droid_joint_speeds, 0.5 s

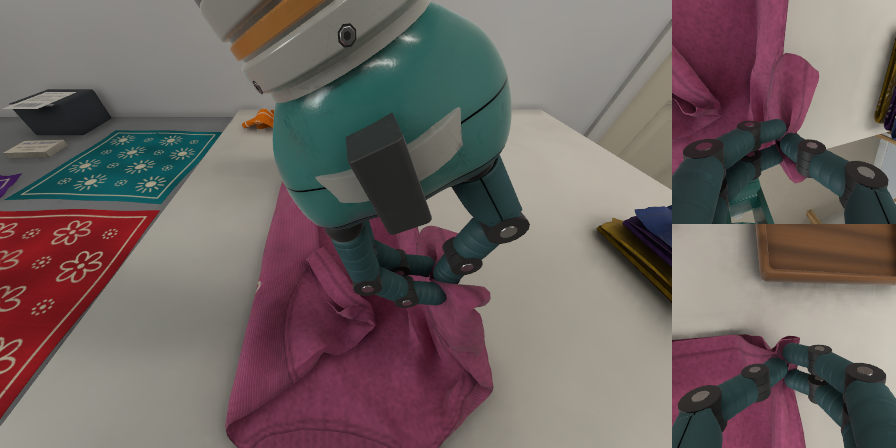R joints 107 15 -123 61 -82 62 -23, 584 -81 863, 29 -35 -89, -4 -93 35, 0, tips 0 -6 142, 12 7 145, -12 7 145. L joints 99 38 -99 125 -111 39 27, 284 -71 905, 1 -47 -88, 1 -88 47, 0, tips 0 6 143, 12 -7 145, -12 -6 145. Torso joints 489. Base. Head 0 45. Camera 189 0 1049, 71 0 -71, 0 -100 0

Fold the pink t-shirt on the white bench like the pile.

[-0.01, -0.32, -0.16, -0.15, -0.16, 0.13, 0.26, 1.00, 0.000, 0.000, 0.000, 0.000, 0.000, 0.000, 0.000, 0.000, 0.000, -0.33, 0.49, -0.20, 0.18, -0.53, -0.53, -0.43, 1.00, 0.000, 0.000, 0.000, 0.000, 0.000, 0.000, 0.000, 0.000, 0.000, 0.000, 0.000, 0.000, 0.000, 0.00, 0.00]
